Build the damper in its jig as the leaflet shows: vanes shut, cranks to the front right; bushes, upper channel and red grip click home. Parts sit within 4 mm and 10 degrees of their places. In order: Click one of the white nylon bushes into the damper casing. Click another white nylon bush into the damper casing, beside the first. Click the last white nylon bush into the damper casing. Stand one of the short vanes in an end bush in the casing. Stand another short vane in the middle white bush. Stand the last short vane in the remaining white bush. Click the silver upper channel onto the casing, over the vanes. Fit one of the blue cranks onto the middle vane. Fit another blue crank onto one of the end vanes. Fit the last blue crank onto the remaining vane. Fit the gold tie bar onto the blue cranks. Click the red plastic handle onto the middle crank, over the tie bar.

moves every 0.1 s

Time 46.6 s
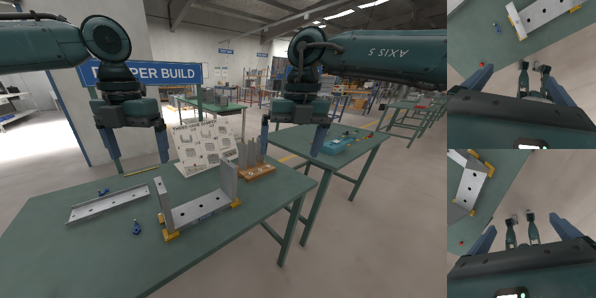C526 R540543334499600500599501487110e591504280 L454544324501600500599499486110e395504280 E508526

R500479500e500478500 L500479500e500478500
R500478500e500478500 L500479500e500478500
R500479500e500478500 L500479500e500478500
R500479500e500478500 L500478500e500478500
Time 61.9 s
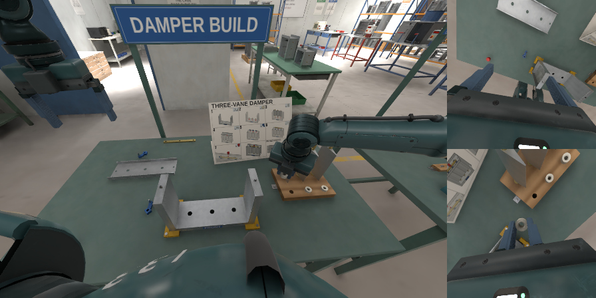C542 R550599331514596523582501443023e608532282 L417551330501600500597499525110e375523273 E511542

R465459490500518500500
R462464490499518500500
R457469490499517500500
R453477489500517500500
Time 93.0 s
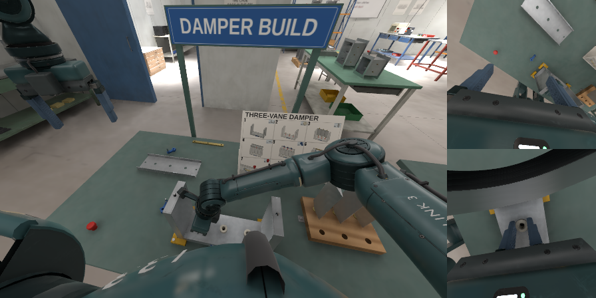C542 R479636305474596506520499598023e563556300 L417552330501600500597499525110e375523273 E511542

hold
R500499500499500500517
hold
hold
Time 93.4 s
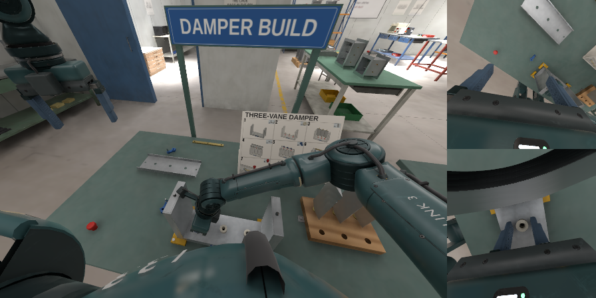C542 R479636305473596505520500598040e564556300 L417552330501600500597499525110e375523273 E511542

hold
hold
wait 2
R501495500
R502487501500499500500
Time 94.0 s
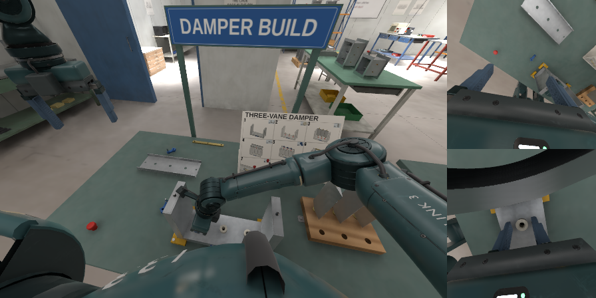C542 R479635305474596505519500598040e564555300 L417552330501600500597499525110e375523273 E511542

R508476503500494499500e509481502
R516467504500489498500e515472502
R524461507500485497500
R529459509500483497500
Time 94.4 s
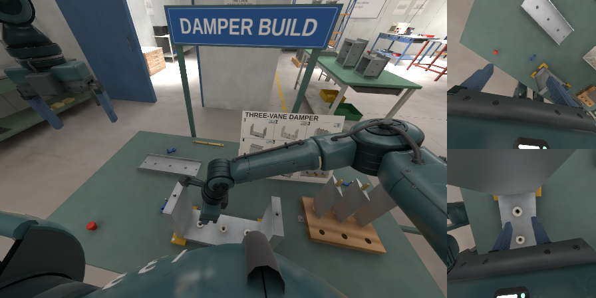C542 R487620307476597502503499600040e570545301 L417552330501600500597499525110e375523273 E511542

R532459510500482496500
R534460509500481496500
R535461509500481496500
R537462509500481497500
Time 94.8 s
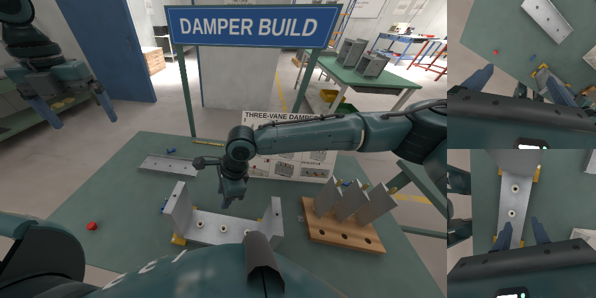C542 R501603311481598496476499597040e582535298 L417552330501600500597499525110e375523273 E511542

R539465509501481497500
R541467509501481496500
R544471508501481496500e527484484
R546474508501481497500e529486481
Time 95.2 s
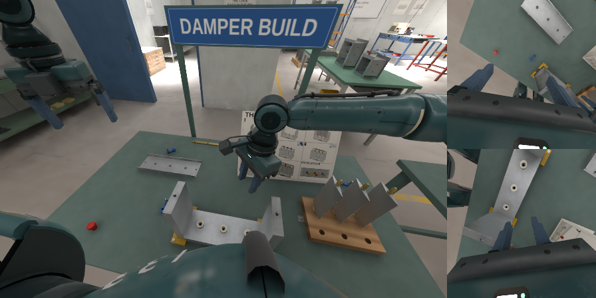C542 R519590314487599494450499587040e594528291 L417552330501600500597499525110e375523273 E511542

R549479506502481497500
R550483505502481497500
R552488504502481497500
R553492504502482497500e528498475
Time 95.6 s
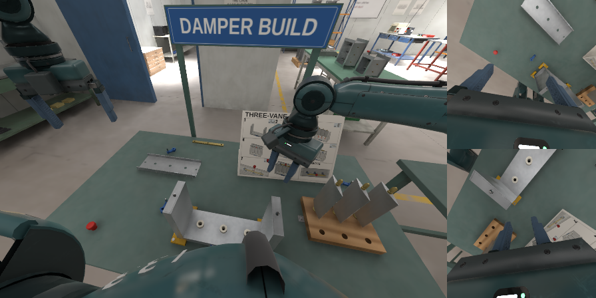C542 R541583316493600494428499570040e608526282 L417552330501600500597499525110e375523273 E511542

R553495503502482497500
R554498503502481498500
R554502502502481498500
R553503502503481498500
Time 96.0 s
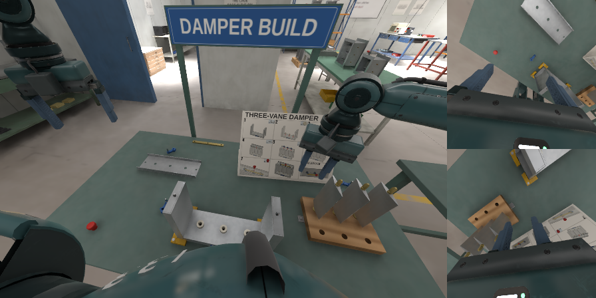C542 R564582317497600497412499548040e619528270 L417552330501600500597499525110e375523273 E511542

R553504501503481498500e521505469
R551506501503481499500
R545508502503484499500
R535510502502487499500
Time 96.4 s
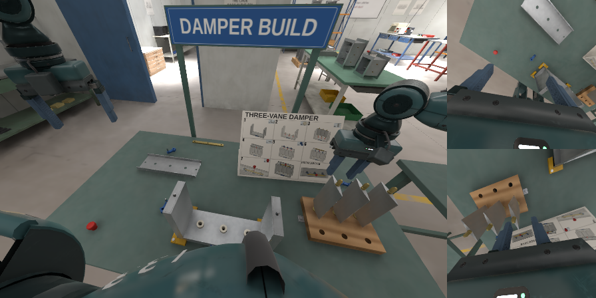C542 R584585318499600501403499525040e627531257 L417552330501600500597499525110e375523273 E511542

R521511501501492499500
R509512500500496500500
R502508500
hold
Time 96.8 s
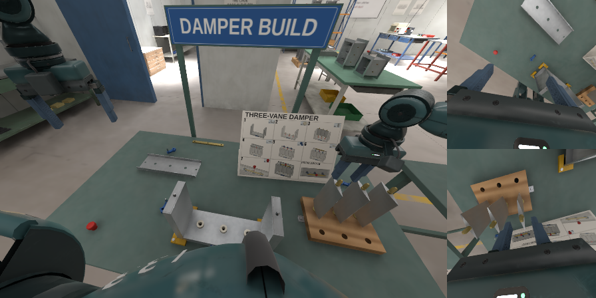C542 R588589318499600501402499520040e629534254 L417552330501600500597499525110e375523273 E511542

hold
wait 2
R500505500
R500512500
R500519500
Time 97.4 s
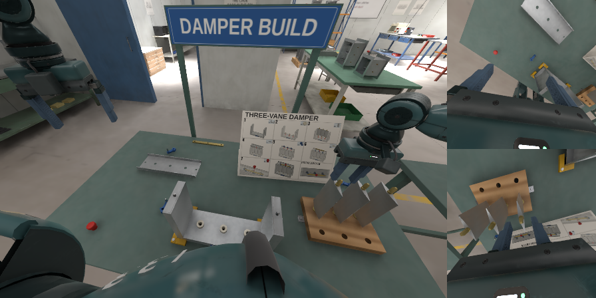C542 R588591318499600501402499520040e629534254 L417552330501600500597499525110e375523273 E511542

R500523500
R500525499
R500524499
R500520500e500504501
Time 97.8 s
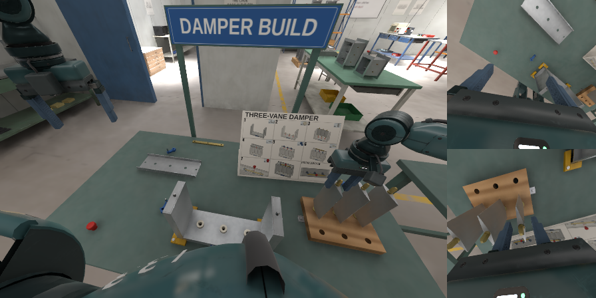C542 R588601318499600501402499520040e629538255 L417552330501600500597499525110e375523273 E511542

R500515500e499501502
R500508500
hold
hold
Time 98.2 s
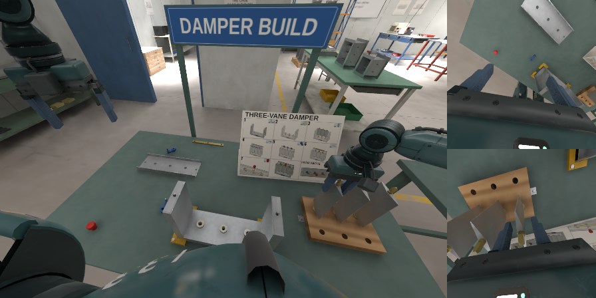C542 R588605318499600501402499520040e629538255 L417552330501600500597499525110e375523273 E511542

R500499500501500499460
hold
R500500500500500500500
hold
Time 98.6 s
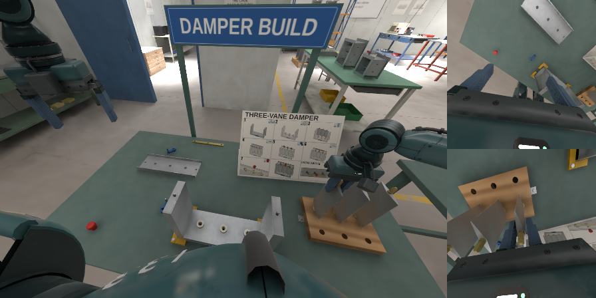C542 R588605318500600502402500520017e629538255 L417552330501600500597499525110e375523273 E511542

hold
hold
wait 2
R500494500
R500487500
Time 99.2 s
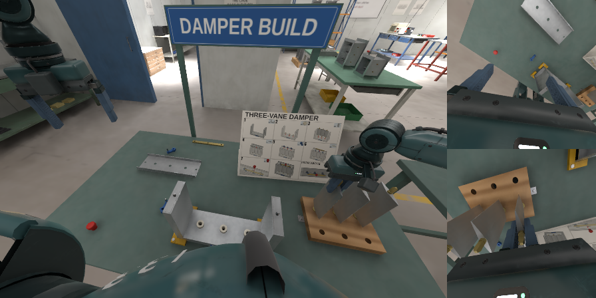C542 R588605318500600501402499520013e629538255 L417552330501600500597499525110e375523273 E511542

R498478501
R494474501500501500500
R483476503500504500500
R470483505500508500500
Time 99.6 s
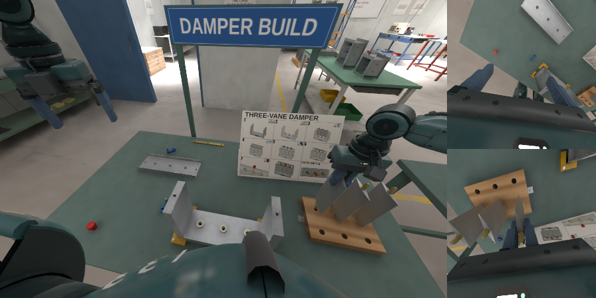C542 R585595318499600501403499522013e628535256 L417552330501600500597499525110e375523273 E511542

R458487507500511500500
R450489507500513500500e479491534
R447491506500514500500e475490536
R446493506500514500500e472489535
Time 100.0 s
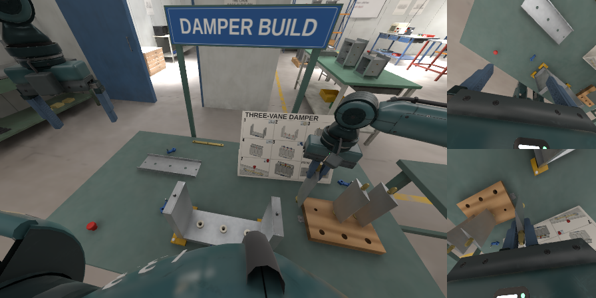C542 R565591321500600501408500539013e620532270 L417552330501600500597499525110e375523273 E511542

R446494504500513500500
R446495502500513500500
R446497498500514500500
R446500495501514500500
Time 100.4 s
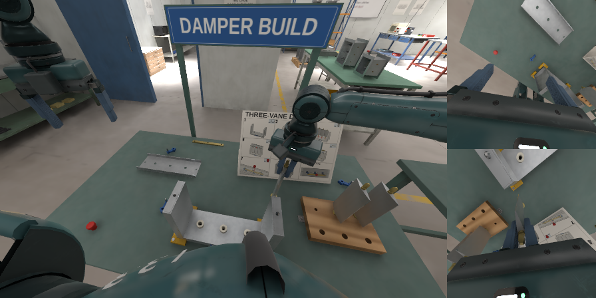C542 R542589322500600500417500556013e606529283 L417551330501600500597499525110e375523273 E511542

R447502492501514500500e463494525
R447503489500513501500e461495523
R447503486500513501500e459497521
R448503484500514500500e460498518
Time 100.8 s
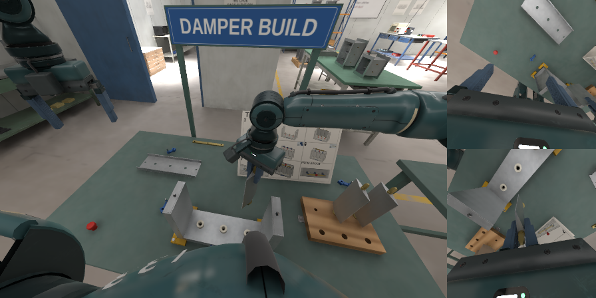C542 R519590317500600500430500571013e590528293 L417552330501600500597499525110e375523273 E511542

R449502484500514500500e457498516
R449502483500514501500e456498513
R448502482500513501500
R450503482500513500500
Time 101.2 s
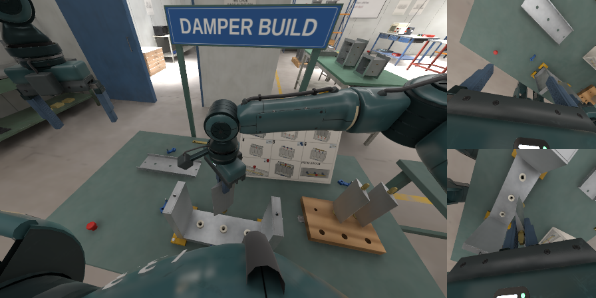C542 R497592310500600500445500584013e571527299 L417552330501600500597499525110e375523273 E511542

R454504484500512500500
R461506487501511501500
R474506491501507501500
R487506495500504500500
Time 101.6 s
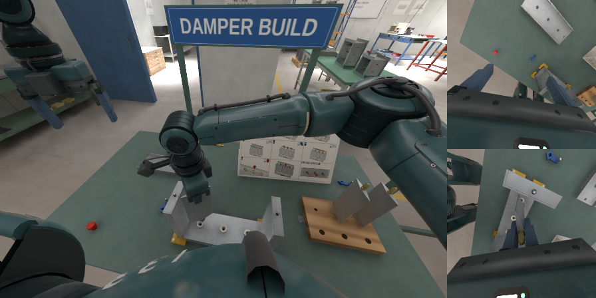C542 R481594304500600501459499591013e556529301 L417552330501600500597499525110e375523273 E511542

R495504498
hold
hold
hold
R501500500500502500500
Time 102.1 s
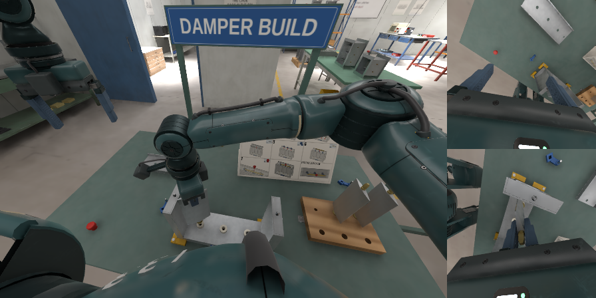C542 R480595304500600500460500592013e554529301 L417552330501600500597499525110e375523273 E511542

R501500500500505500500
R500499500500510500500e500495499
R500499500500514500500
R500499500500517500500
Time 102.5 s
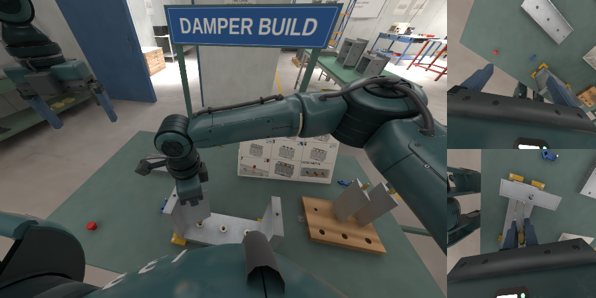C542 R480595304500600500472500596013e554528301 L417552330501600500597499525110e375523273 E511542

R500499500500519500500
R500499500500520500500
R499499500500520500500
R499499500500518500500
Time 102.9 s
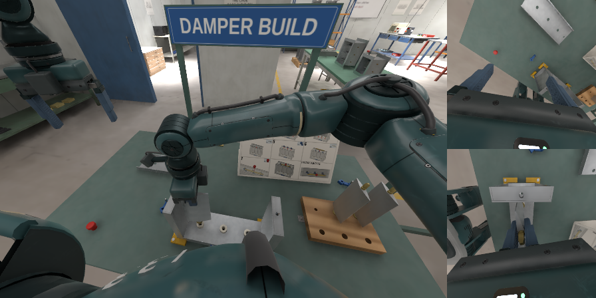C542 R480595304500600500501500600013e554528300 L417552330501600500597499525110e375523273 E511542

R499500500500516500500
R500503500500512501500
R500507500500507501500
R501511500500503500500e498501500
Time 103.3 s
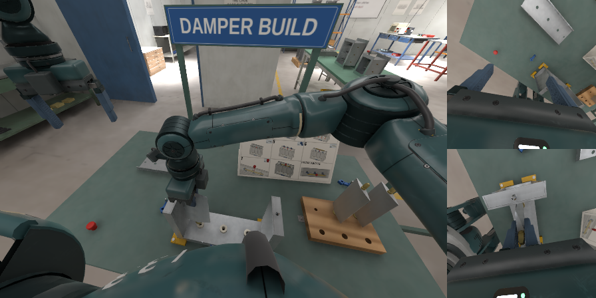C542 R479597304499600500519501598013e554528301 L417552330501600500597499525110e375523273 E511542

R500514500
R500513500
R500512500
hold
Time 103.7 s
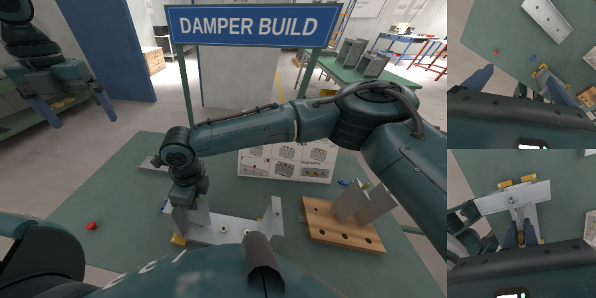C542 R480602304499600500519500598013e553530301 L417551330501600500597499525110e375523273 E511542

R500502499
hold
R500501500500500500500
R500502500500500500522
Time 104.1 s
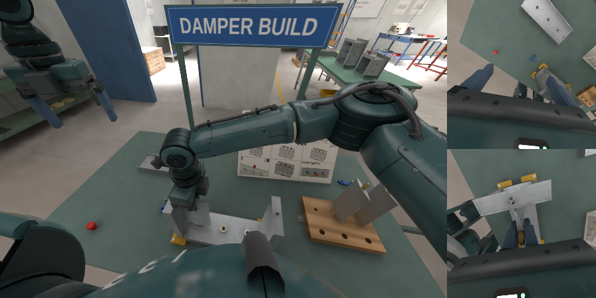C542 R480602304499600500519500598013e553530301 L417551330501600500597499525110e375523273 E511542

R500501500
R500500499
hold
hold
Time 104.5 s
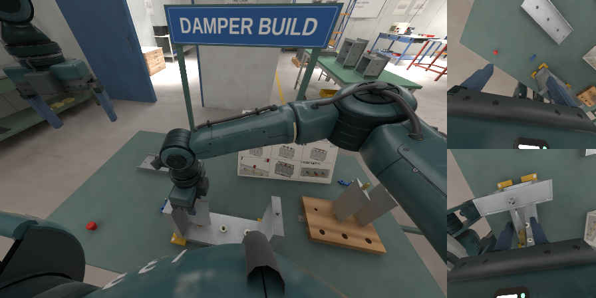C542 R480603304499600500519500598035e553530301 L417551330501600500597499525110e375523273 E511542

hold
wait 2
R500493500
R500485501
R500473501
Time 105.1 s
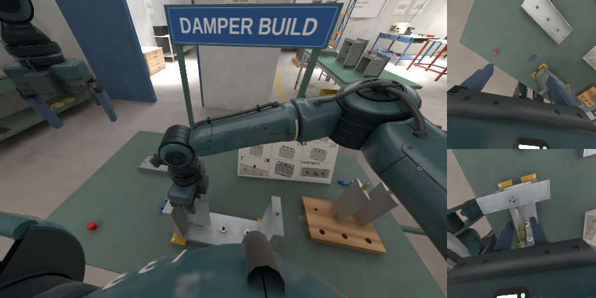C542 R479600304499600500519500598035e553529301 L417551330501600500597499525110e375523273 E511542

R502464501
R506464501500498500500
R513471501500495500500
R527479502500490500500e527488497
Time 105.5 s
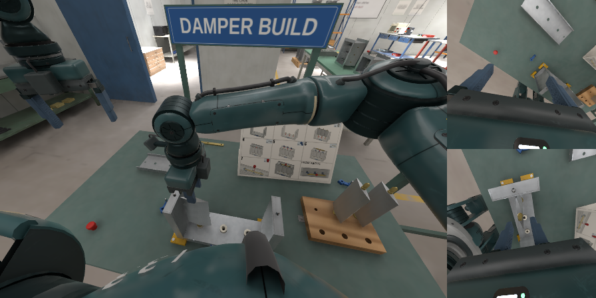C542 R482586304499600500516500599035e557523300 L417551330501600500597499525110e375523273 E511542

R540484504500485499505e538491496
R549487505499482499500e548494493
R553488505499481500500
R555488505500481500500
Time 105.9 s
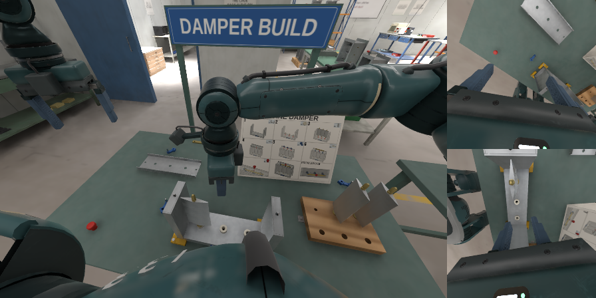C542 R501580306499600500492500600040e576520297 L417552330501600500597499525110e375523273 E511542

R554489505500480499500
R554491505500480499500
R554493505499480499500
R555495504499481499500e545505473
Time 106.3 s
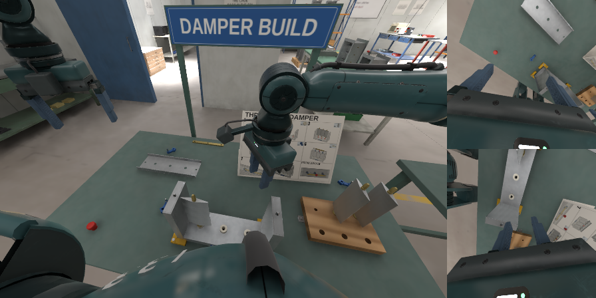C542 R525576308500600501464499593040e598523288 L417552330501600500597499525110e375523273 E511542

R555497504500481499500e543505470
R555500504500480499500e539508469
R555502503500480499500e537512467
R555505503500480500500e533512465
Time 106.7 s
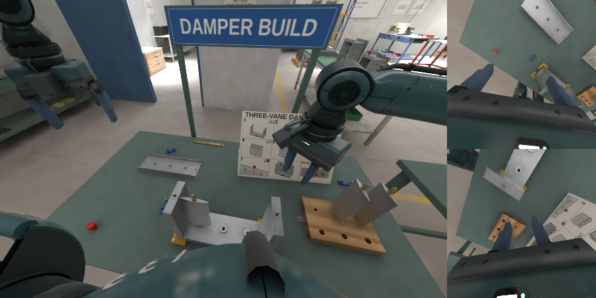C542 R548575310500600501439499579040e615526275 L417552330501600500597499525110e375523273 E511542

R555506504500480500500
R554507505500480500500
R554507505500481499500
R554508504500480499500
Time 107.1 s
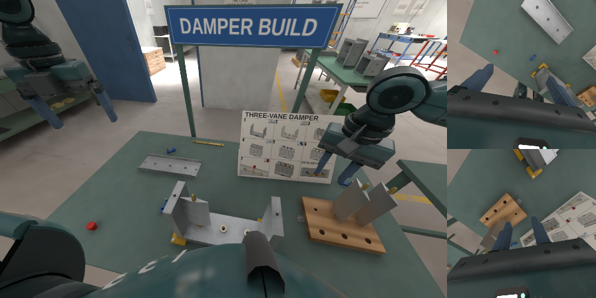C542 R571578312500600501419499559040e626532260 L417552330501600500597499525110e375523273 E511542

R554509505500480500500
R554510505500480500500e512507472
R553511505500481500500e509506476
R546513504500482500500e506505482
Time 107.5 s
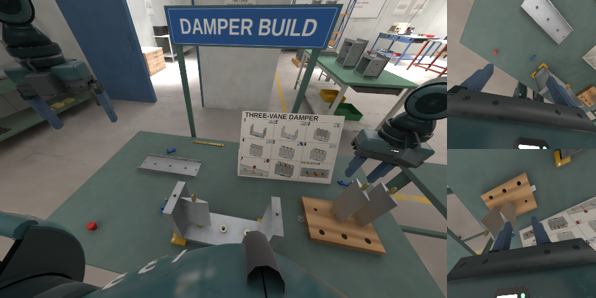C542 R594582314499600501406499534040e632535248 L417552330501600500597499525110e375523273 E511542

R537514503500485500500
R523514503501491499500
R510513502501496499500
R502508500
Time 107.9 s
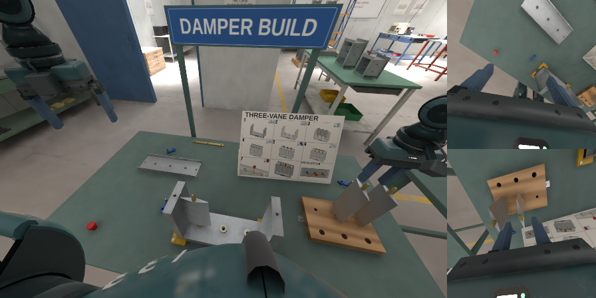C542 R605588315499600502402499520040e633538244 L417552330501600500597499525110e375523273 E511542

hold
R499500500500500500500
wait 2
R500500500
R500503500
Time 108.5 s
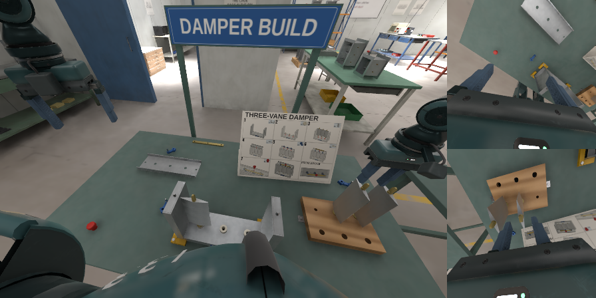C542 R605589315499600502402499520040e633538244 L417552330501600500597499525110e375523273 E511542

R500508500
R500515500
R500521499
R500525500
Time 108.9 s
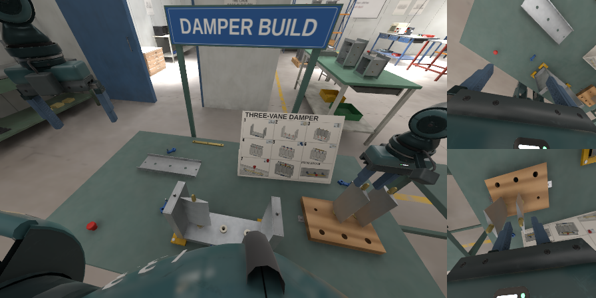C542 R605595315499600502402499520040e633539244 L417552330501600500597499525110e375523273 E511542

R500526500
R500523500
R500517500
R500511500
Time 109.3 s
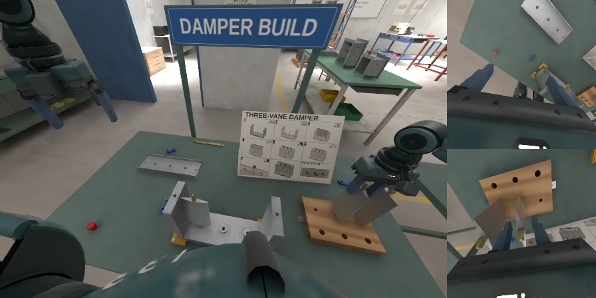C542 R605604315500600502402499520040e633542244 L417552330501600500597499525110e375523273 E511542

hold
hold
R500500500
R500500500499500500460
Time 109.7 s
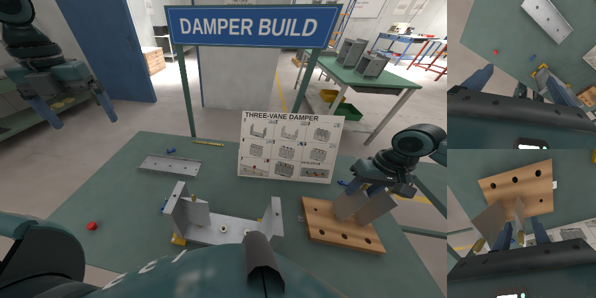C542 R605605315500600502402499520040e633542244 L417552330501600500597499525110e375523273 E511542

hold
hold
hold
hold
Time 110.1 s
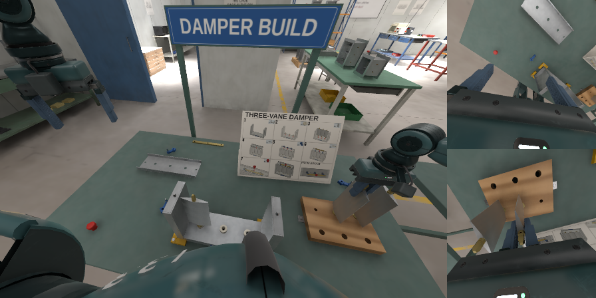C542 R605605315500600501402499520014e633542245 L417552330501600500597499525110e375523273 E511542

hold
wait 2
R500494500
R500487500
R498478500
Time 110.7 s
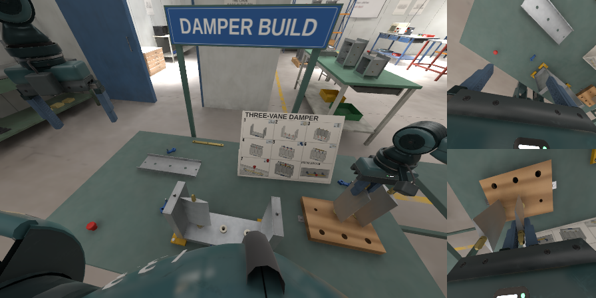C542 R605603315500600501402499520013e633542244 L417552330501600500597499525110e375523273 E511542

R494472501
R482475503501501500500e497490508
R469481506500504500500
R457487508500508500500
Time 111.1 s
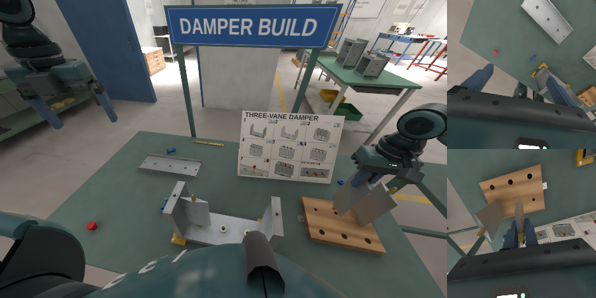C542 R598594316500600501403499522013e632539248 L417552330501600500597499525110e375523273 E511542

R450489509500512500500
R447492509500514500500
R447493509500514500500e481493537
R447495508500514500500e479493536
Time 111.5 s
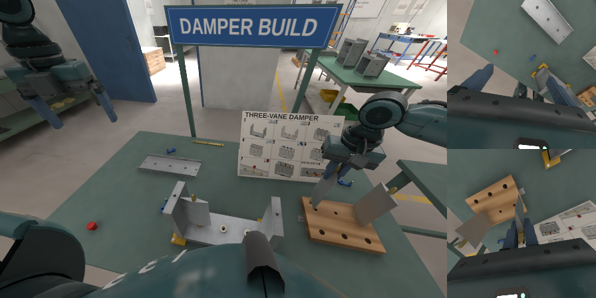C542 R576590320500600501408500540013e625537262 L417552330501600500597499525110e375523273 E511542

R446496508500515500500e476494536
R446498506500515500500e474496535
R446499505500514500500e471496534
R446500500501514501500e471497530
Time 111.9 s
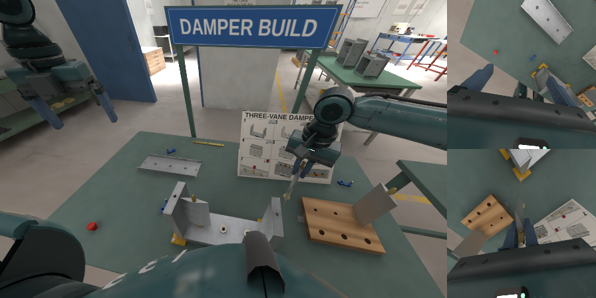C542 R554590322500600500419500558013e614535277 L417552330501600500597499525110e375523273 E511542

R446501494500514501500e469497528
R448500488500514500500
R449502483500515500500
R450503478500515501500
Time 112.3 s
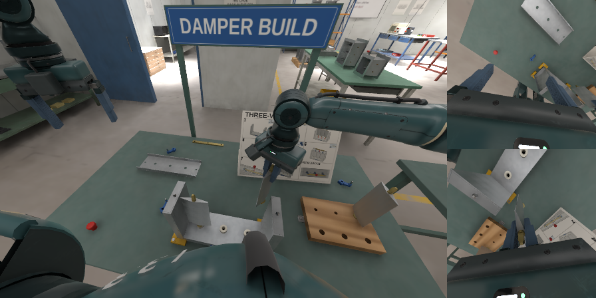C542 R531590318500600500432500574013e601534288 L417552330501600500597499525110e375523273 E511542

R452503475500514501500
R453503473500514500500
R455504473500514500500e463496516
R459506475500513501500
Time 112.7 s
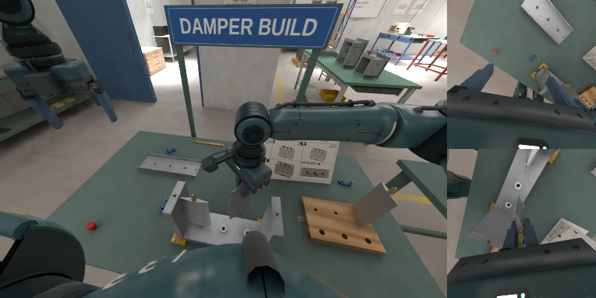C542 R511592307500600500449500586013e586533296 L417552330501600500597499525110e375523273 E511542

R465507479500511501500
R477508485500508500500
R488508492500504500500
hold
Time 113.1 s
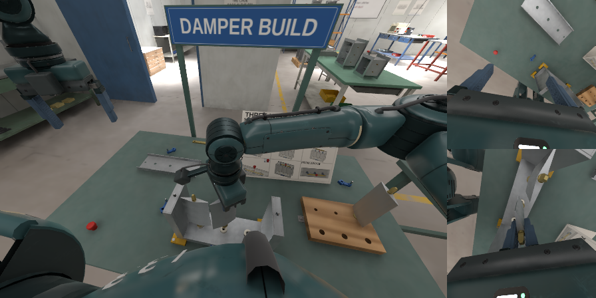C542 R500595300499600500459499591013e576534299 L417552330501600500597499525110e375523273 E511542

R499501500
hold
hold
R500499500500503500500
